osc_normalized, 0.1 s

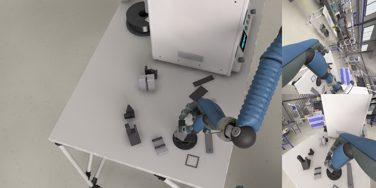R 793 -66 1170, 61 15 -78, 24 -97 1, 13, tips 28 48 198, 28 102 200, 11 71 103, -18 68 92. L 616 261 1323, 59 -81 3, -75 -53 40, 154, tips 26 17 196, 37 -167 198, 7 -168 200, -22 -169 194. Camera 669 531 2386, 24 -48 -85, -94 -32 -9

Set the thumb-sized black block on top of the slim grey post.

[-0.002, 0.002, -0.026, 0.000, 0.000, 0.000, 1.00, 0.000, 0.000, 0.000, 0.000, 0.000, 0.000, 0.000, 0.000, 0.000, 0.000, 0.000, 0.000, 0.000, 0.000, 0.000, 0.000, 0.000, 0.000, -1.00, 0.000, 0.000, 0.000, 0.000, 0.000, 0.000, 0.000, 0.000, 0.000, 0.000, 0.000, 0.000]
